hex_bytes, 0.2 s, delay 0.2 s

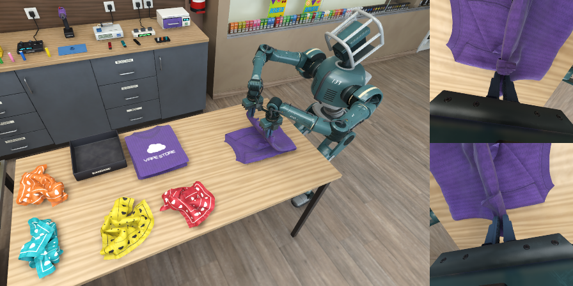R 266 955 1168, 7 100 5, -90 8 -42, 9. L 345 957 1006, 7 100 4, 90 -8 42, 8. Base. Camera 1102, 4 72 70, 100 -6 0

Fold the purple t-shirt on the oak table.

80092390F8467F57FDEF98026F990D7A87F97FCF10800800800
